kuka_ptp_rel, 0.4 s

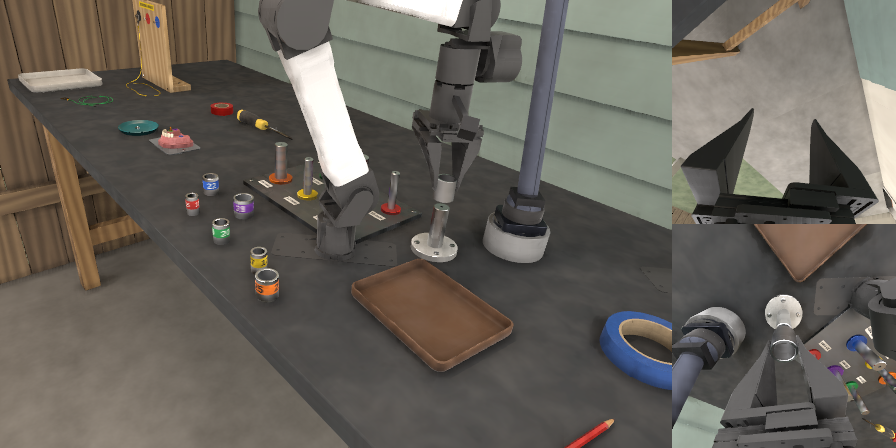R joints 116 -22 122 80 91 -74, 32 -138 122, 2 0 -100, 17 -99 0, 31. L joints 0 26 76 79 90 4, 397 295 106, -3 0 -100, -7 100 0, 75. Camera 726 -277 424, -87 -3 -49, -7 100 6

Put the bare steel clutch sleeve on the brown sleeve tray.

R: PTP_REL {A1 -4.50, A2 -0.31, A3 -0.98, A4 0.90, A5 -0.11, A6 0.06}
R: GRIP(28.0)
